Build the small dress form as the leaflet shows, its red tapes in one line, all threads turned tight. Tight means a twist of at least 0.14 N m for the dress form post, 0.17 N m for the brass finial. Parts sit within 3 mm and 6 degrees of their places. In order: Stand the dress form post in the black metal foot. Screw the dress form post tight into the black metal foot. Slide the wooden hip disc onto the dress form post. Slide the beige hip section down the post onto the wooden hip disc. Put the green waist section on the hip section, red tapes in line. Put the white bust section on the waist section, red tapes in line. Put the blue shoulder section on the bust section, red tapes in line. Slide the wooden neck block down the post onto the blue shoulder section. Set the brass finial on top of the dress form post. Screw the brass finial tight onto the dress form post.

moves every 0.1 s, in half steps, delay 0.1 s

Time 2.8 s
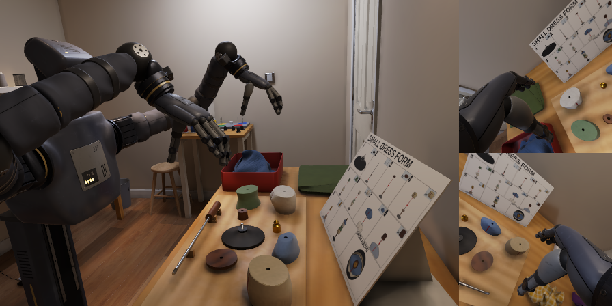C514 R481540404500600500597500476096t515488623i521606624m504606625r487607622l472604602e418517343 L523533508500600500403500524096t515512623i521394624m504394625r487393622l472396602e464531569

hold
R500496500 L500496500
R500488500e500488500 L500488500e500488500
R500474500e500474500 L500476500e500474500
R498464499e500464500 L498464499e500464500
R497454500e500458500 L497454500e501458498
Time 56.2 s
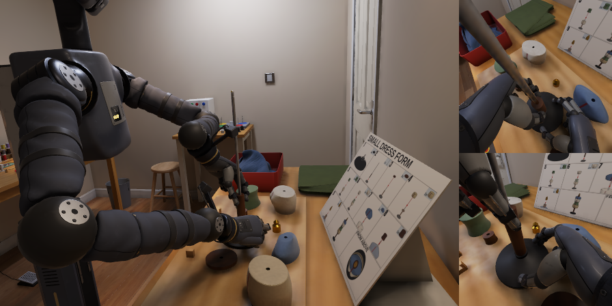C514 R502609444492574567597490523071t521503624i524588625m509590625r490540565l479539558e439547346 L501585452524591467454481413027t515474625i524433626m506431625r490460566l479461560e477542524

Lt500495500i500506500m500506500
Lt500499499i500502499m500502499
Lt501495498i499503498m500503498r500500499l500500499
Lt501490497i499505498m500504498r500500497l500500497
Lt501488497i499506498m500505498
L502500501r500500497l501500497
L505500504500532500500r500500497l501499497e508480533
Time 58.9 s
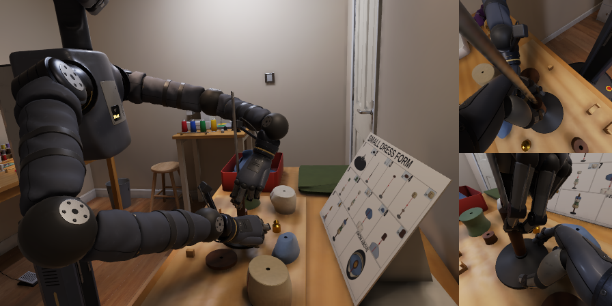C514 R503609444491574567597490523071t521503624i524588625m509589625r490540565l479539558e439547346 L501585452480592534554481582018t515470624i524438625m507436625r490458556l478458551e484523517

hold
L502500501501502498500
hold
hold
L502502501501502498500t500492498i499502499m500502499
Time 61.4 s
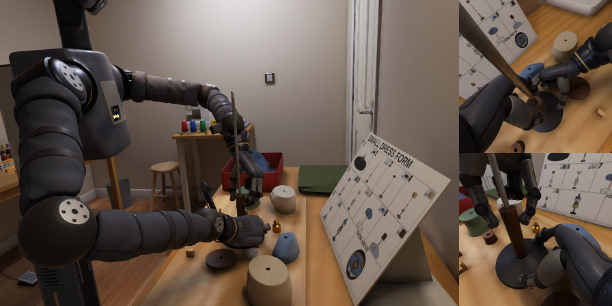C514 R502609444492574567597490523071t521503624i524588625m509590625r490540565l479539558e439547346 L501585452468592477413481545030t514476624i524431625m507431625r490460566l479461559e478523553

L500502503500408500500
L498502503500400500500
L497502500500394500500e503552432
L496502499500392500500
L496502499502392501500e499550402
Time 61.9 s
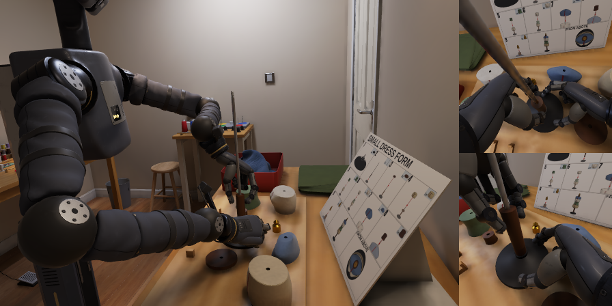C514 R502609444492574567597490523071t521503624i524588625m509590625r490540565l479539558e439547346 L501585452500591459411481458030t514476624i524431625m507430625r490460566l479461559e477537539

L497502498502394501500
L497502498502426501500
L497504498502468501500
hold
hold
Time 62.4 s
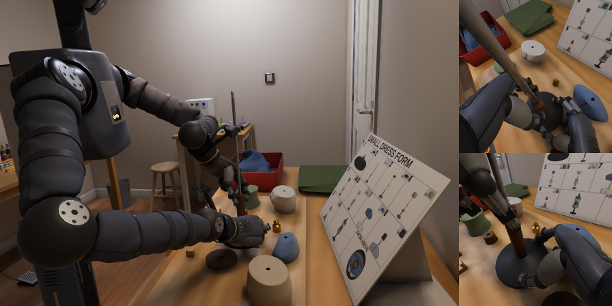C514 R502609444492574567597490523070t521504624i524588625m509590625r490540565l479539558e439547346 L501585452524591467454481413030t514476624i524431625m507430625r490460566l479461559e475544524

Lt501498500i500501500m500501500
Lt501495500i500504500m500509500
hold
Lt500495500i500504500m500504500
Lt500496500i500504500m500499500
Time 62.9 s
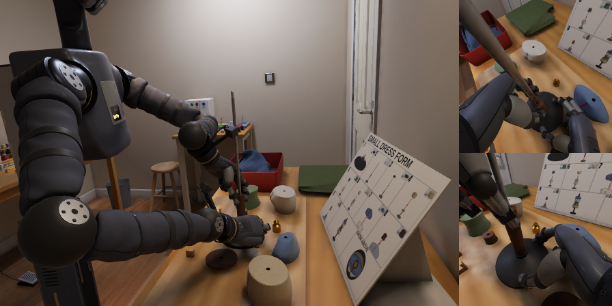C514 R502609444492574567597490523071t521503624i524588625m509590625r490540565l479539558e439547346 L501585452524592468455481413022t515472624i524434625m507436625r490460566l479461559e475544524

Lt500501500i500504500
Lt500498499i499500500m499502499
Lt500494498i499502499m499505498r500500499l500500499
L503502500500502500500t500491498i499503499m500506499r500500497l500500497
L506502502500532500500i500504499m500505499l501500497e509482532
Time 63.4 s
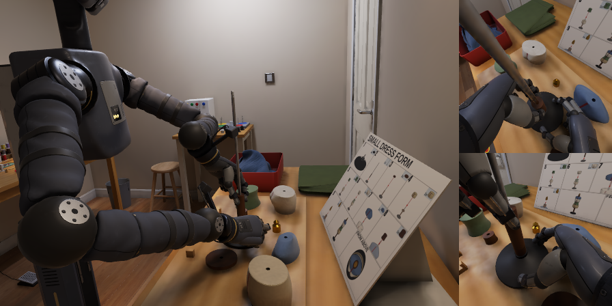C514 R502609444492574567597490523071t521503624i524588625m509590625r490540565l479539558e439547346 L501585452524592467454481413019t515470624i523436625m506436625r490460565l478461558e475544524

L509502504500574500500r500500497
L511502506500598500500r500500497l501499498e511450596
L510502503500604503500t501491498m500506498l500499498e505446596
L510502500500606503500t501489497i499504499r500500497l500500498e498448586
L508502499500606500500l500500498e496450569
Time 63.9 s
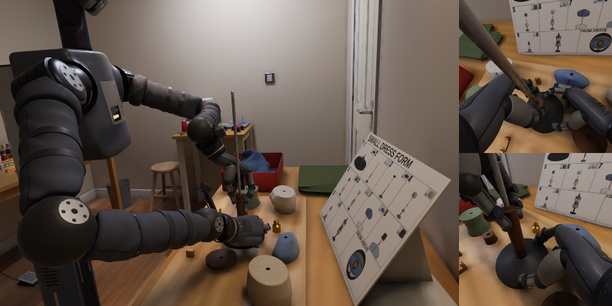C514 R502609444492574567597490523071t521503624i524588625m509590625r490540565l479539558e439547346 L501585453494592461407481469019t516470624i524437625m506436625r490460561l479460555e478534542

L508502496500600500500t500489497r500499497l500499498
L506504495499592502500l500499498e509444522
L505504496499584502500r500499498l500499498e514444505
L505502496499576502500
L504502495499572502500
